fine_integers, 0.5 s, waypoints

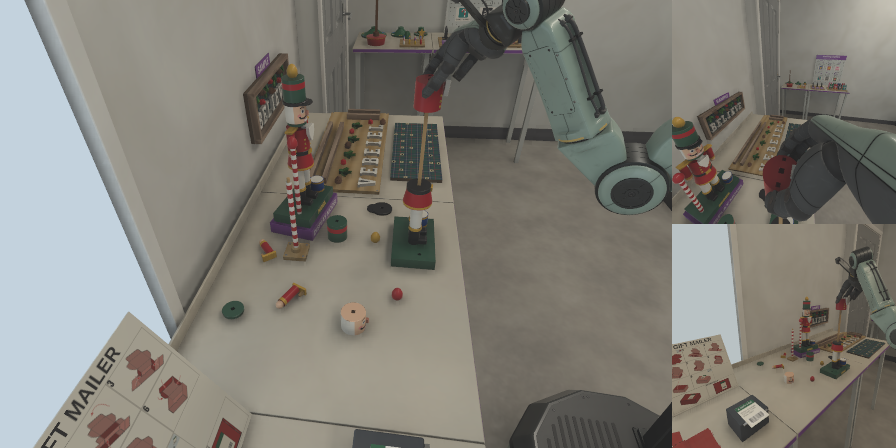R 646 -234 440, 55 -5 -83, -6 -100 2, 49, tips 20 20 149, 31 88 150, 8 89 150, -13 52 68. Base. Camera 654 651 739, 18 -77 -61, -98 -20 -3
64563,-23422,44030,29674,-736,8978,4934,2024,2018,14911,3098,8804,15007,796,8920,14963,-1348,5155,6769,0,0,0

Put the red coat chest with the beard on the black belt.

64563,-23422,42430,29693,-700,9006,3446,2156,4224,14563,2980,7666,14818,824,7782,14667,-1345,5067,6763,52,0,0
